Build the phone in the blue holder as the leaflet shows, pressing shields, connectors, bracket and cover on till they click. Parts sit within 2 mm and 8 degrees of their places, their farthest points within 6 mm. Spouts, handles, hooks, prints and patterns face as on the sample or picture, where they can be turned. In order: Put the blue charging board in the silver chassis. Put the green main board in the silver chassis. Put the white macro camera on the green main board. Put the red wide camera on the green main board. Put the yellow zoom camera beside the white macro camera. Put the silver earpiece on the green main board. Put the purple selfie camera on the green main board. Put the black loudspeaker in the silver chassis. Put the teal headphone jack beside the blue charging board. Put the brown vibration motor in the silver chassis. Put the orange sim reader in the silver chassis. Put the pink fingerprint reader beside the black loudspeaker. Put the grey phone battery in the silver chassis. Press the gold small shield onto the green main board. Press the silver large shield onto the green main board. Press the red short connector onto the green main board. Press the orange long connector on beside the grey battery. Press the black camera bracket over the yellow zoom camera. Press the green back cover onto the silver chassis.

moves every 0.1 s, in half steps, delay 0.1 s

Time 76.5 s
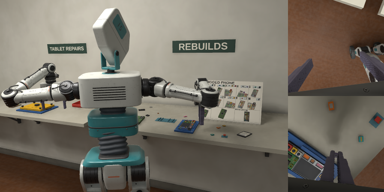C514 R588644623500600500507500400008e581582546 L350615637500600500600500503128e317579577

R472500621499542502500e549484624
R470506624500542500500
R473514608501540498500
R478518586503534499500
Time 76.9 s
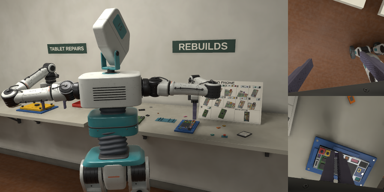C514 R581644649500600499476499403008e591578572 L350615637500600500600500503128e317580577

R487518555502524501500
R494510528502514501500
R499504508
R499502502
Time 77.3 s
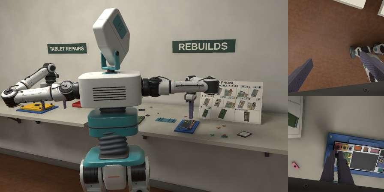C514 R579647659500600499461499408008e592576586 L350615637500600500600500503128e317579577

hold
hold
R501508498
R501516498
R503516499500502500500
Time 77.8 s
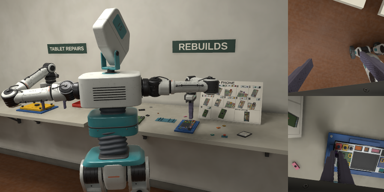C514 R579648659500600500461500408008e592576586 L350615637500600500600500503128e317579577

R502512501
R500508500
R500508500
hold
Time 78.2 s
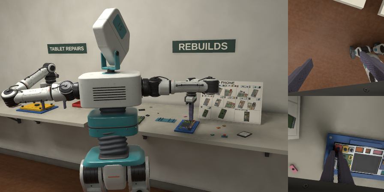C514 R579651659500600500460500408008e592576586 L350615637500600500600500503128e317579577

hold
hold
R500502500
R500500500500500500505
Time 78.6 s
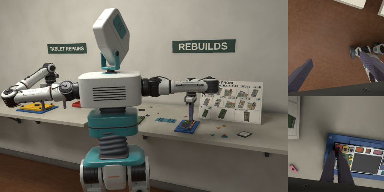C514 R579651659500600500460500408008e592575586 L350615637500600500600500503128e317579577

hold
hold
hold
hold
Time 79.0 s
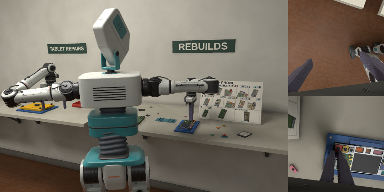C514 R579651659500600500460500408008e592576586 L350615637500600500600500503128e317579577

hold
hold
R502496501
R500488500
R499476502
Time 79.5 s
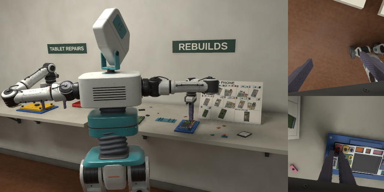C514 R579651659500600500460500408013e592576586 L350615637500600500600500503128e317579577

R497466503500498500500
R482468512500490500500
R461478525500478500509
R433488545500468500500
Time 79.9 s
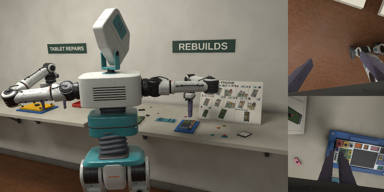C514 R576644661500600500465500406013e592575587 L350615637500600500600500503128e317579577

R408496561500460500519
R393500571500454500500e480482607
R387502575500454500509e470480614
R387500575500454500500e459478615
